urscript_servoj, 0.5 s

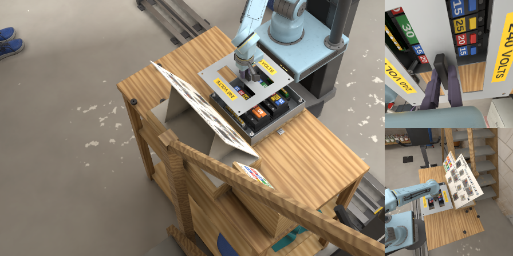R joints -15 20 14 103 -25 68 103, 480 201 141, 0 0 -100, 100 0 0, 13. Torso joints 451. Base. Camera 1253 1090 1613, -27 -47 -84, -81 59 -6
servoj([-0.2606, 0.3445, 0.2423, 1.7946, -0.4281, 1.1889, 1.7906])
rq_move(207)
set_torso([0.451])
set_base([0.000, 0.000, 0.0000])

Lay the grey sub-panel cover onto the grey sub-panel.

servoj([-0.4033, 0.4542, 0.2484, 1.6916, -0.4498, 1.1774, 1.9451])
rq_move(255)
